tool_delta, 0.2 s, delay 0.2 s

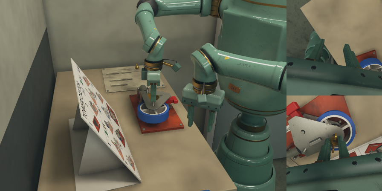R 38 514 941, 0 100 0, -4 0 -100, 19. L 172 481 703, 1 100 0, -88 0 48, 49. Base. Camera 625, 0 47 88, 100 0 0

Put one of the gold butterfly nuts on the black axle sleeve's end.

R499501503500500499481 L500500500
